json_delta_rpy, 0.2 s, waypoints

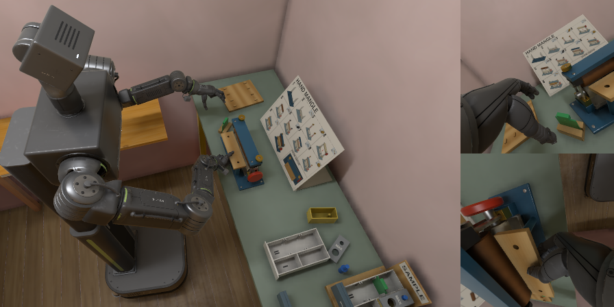R 500 141 949, 74 67 -6, -9 1 -100, 5, tips 13 27 104, 21 44 105, 5 45 105, -8 36 47, -18 35 43. L 455 379 1015, 33 -16 -93, -94 -17 -30, 74, tips 13 4 104, 20 -83 106, 6 -82 105, -8 -34 56, -18 -33 50. Base. Camera 353 -565 2050, 11 54 -83, 99 -14 3

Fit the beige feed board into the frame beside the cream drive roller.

{"right": {"position": {"x": 0.1, "y": -0.7, "z": -6.8}, "rotation": {"roll": -0.5, "pitch": 0.2, "yaw": 0.1}, "grip": 0.00, "thumb": {"thumb_x": 2.7, "thumb_y": 22.2, "thumb_z": -8.8}, "index": {"index_x": -2.8, "index_y": -9.4, "index_z": -4.1}, "middle": {"middle_x": -0.6, "middle_y": -8.5, "middle_z": -4.6}, "ring": {"ring_x": -0.1, "ring_y": 0.2, "ring_z": -0.1}, "little": {"little_x": 0.3, "little_y": 0.0, "little_z": 0.0}}, "left": {"position": {"x": -0.1, "y": 0.1, "z": -0.1}, "rotation": {"roll": 0.4, "pitch": 0.3, "yaw": 0.0}, "thumb": {"thumb_x": -0.4, "thumb_y": 0.9, "thumb_z": -0.1}, "index": {"index_x": 0.0, "index_y": -0.5, "index_z": -0.2}, "middle": {"middle_x": 0.0, "middle_y": 0.2, "middle_z": 0.0}, "ring": {"ring_x": 0.0, "ring_y": -0.1, "ring_z": 0.1}, "little": {"little_x": 1.0, "little_y": -0.2, "little_z": 0.2}}, "base": {"forward": -0.1, "left": -0.1, "turn_left": 0.0}}
